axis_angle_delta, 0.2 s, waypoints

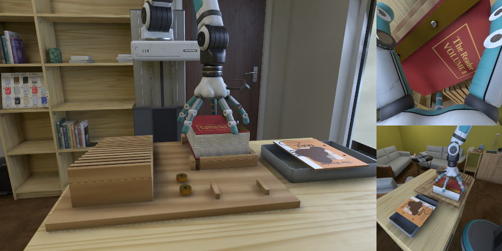R 502 160 106, 0 0 -100, 4 -100 0, 158, tips 0 -111 133, 111 -36 130, 66 89 135, -65 89 135, -113 -36 129. Base. Camera 1215 16 303, -96 10 -26, 10 99 -1

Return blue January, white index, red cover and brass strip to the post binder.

position: 0.0 0.0 0.0; rotation: 0.55 0.67 0.50 0.1; thumb: 0.0 -0.6 -0.6; index: 0.2 -0.1 -0.2; middle: 0.4 0.7 -0.7; ring: -0.5 0.7 -0.7; little: 0.0 0.0 0.0
base: 0.0 0.0 0.0
